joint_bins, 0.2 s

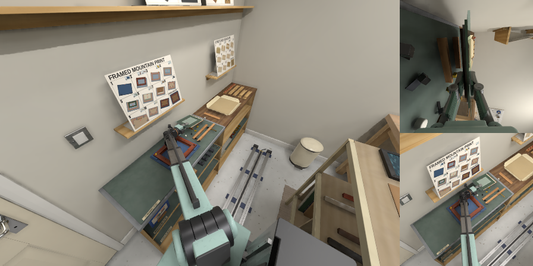R joints 36 73 137 137 -90 -53 14, 621 -631 76, 1 -98 -18, 0 -18 98, 12. Torso joints 664. Base. Head -56 42. Camera 1 100 840, 41 -62 -67, -83 -55 0

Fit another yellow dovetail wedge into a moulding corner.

119 127 119 119 129 119 129 1 128 128 128 128 128 128
